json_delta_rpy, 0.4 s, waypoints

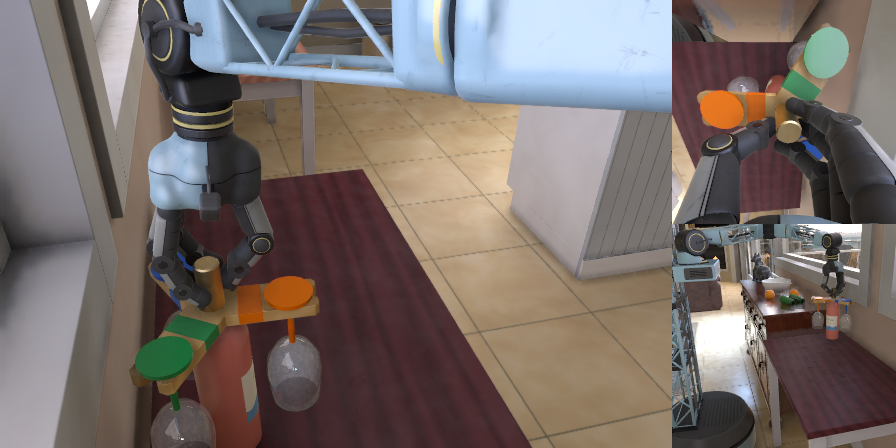R 811 -92 288, 7 3 -100, 100 4 7, 18, tips 0 -19 175, 30 10 178, 0 22 178, -30 -3 172. Camera 742 450 695, -12 -83 -54, -99 14 0

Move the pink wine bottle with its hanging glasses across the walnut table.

{"arm": {"position": {"x": 4.6, "y": 25.5, "z": 2.2}, "rotation": {"roll": 0.3, "pitch": 0.0, "yaw": 3.1}, "grip": 0.02, "thumb": {"thumb_x": 0.0, "thumb_y": 22.8, "thumb_z": -10.9}, "index": {"index_x": 0.0, "index_y": -15.0, "index_z": -7.0}, "middle": {"middle_x": 0.0, "middle_y": -20.9, "middle_z": -8.0}, "ring": {"ring_x": 0.0, "ring_y": 0.4, "ring_z": -0.1}}}
